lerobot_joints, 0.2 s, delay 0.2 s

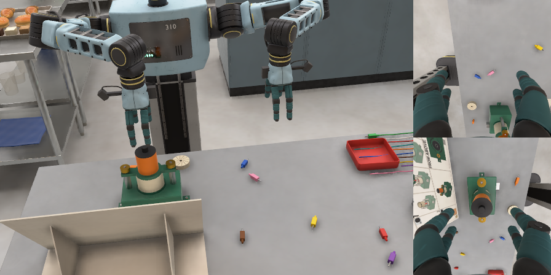R joints 115 18 -106 76 -66 89 54, 518 -60 265, 0 0 -100, -100 0 0, 95, tips 19 -55 131, 19 56 132, -19 56 132, -19 -56 132. L joints 135 75 -124 115 -76 93 38, 409 331 236, 0 0 -100, 100 0 0, 112, tips 19 66 131, 19 -66 131, -19 -66 131, -19 66 131. Torso joints 688. Base. Camera 1477 76 885, -82 3 -57, 8 99 -6
{"right_j1.pos": 114.9, "right_j2.pos": 17.7, "right_j3.pos": -105.9, "right_j4.pos": 75.9, "right_j5.pos": -65.5, "right_j6.pos": 88.6, "right_j7.pos": 54.4, "right_grip.pos": 85, "right_thumb_x.pos": 18.6, "right_thumb_y.pos": -55.2, "right_thumb_z.pos": 131.4, "right_index_x.pos": 18.6, "right_index_y.pos": 56.4, "right_index_z.pos": 131.6, "right_middle_x.pos": -18.6, "right_middle_y.pos": 56.3, "right_middle_z.pos": 131.6, "right_ring_x.pos": -18.6, "right_ring_y.pos": -56.4, "right_ring_z.pos": 131.6, "left_j1.pos": 134.5, "left_j2.pos": 74.5, "left_j3.pos": -124.2, "left_j4.pos": 115.3, "left_j5.pos": -76.3, "left_j6.pos": 93.5, "left_j7.pos": 37.7, "left_grip.pos": 100, "left_thumb_x.pos": 18.6, "left_thumb_y.pos": 66.1, "left_thumb_z.pos": 131.0, "left_index_x.pos": 18.6, "left_index_y.pos": -66.1, "left_index_z.pos": 131.0, "left_middle_x.pos": -18.6, "left_middle_y.pos": -66.1, "left_middle_z.pos": 131.0, "left_ring_x.pos": -18.6, "left_ring_y.pos": 66.1, "left_ring_z.pos": 131.0, "t1.pos": 688.0, "forward.pos": 0.0, "left.pos": 0.0, "turn_left.pos": 0.0}

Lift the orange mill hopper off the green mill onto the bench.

{"right_j1.pos": 109.1, "right_j2.pos": 18.6, "right_j3.pos": -109.1, "right_j4.pos": 79.6, "right_j5.pos": -70.1, "right_j6.pos": 81.2, "right_j7.pos": 56.1, "right_grip.pos": 59, "right_thumb_x.pos": 18.6, "right_thumb_y.pos": -41.5, "right_thumb_z.pos": 131.3, "right_index_x.pos": 18.6, "right_index_y.pos": 40.3, "right_index_z.pos": 131.3, "right_middle_x.pos": -18.6, "right_middle_y.pos": 40.2, "right_middle_z.pos": 131.3, "right_ring_x.pos": -18.6, "right_ring_y.pos": -40.3, "right_ring_z.pos": 131.3, "left_j1.pos": 134.5, "left_j2.pos": 74.6, "left_j3.pos": -124.2, "left_j4.pos": 115.3, "left_j5.pos": -76.3, "left_j6.pos": 93.5, "left_j7.pos": 37.7, "left_grip.pos": 100, "left_thumb_x.pos": 18.6, "left_thumb_y.pos": 66.1, "left_thumb_z.pos": 131.0, "left_index_x.pos": 18.6, "left_index_y.pos": -66.1, "left_index_z.pos": 131.0, "left_middle_x.pos": -18.6, "left_middle_y.pos": -66.1, "left_middle_z.pos": 131.0, "left_ring_x.pos": -18.6, "left_ring_y.pos": 66.1, "left_ring_z.pos": 131.0, "t1.pos": 688.0, "forward.pos": 0.0, "left.pos": 0.0, "turn_left.pos": 0.0}
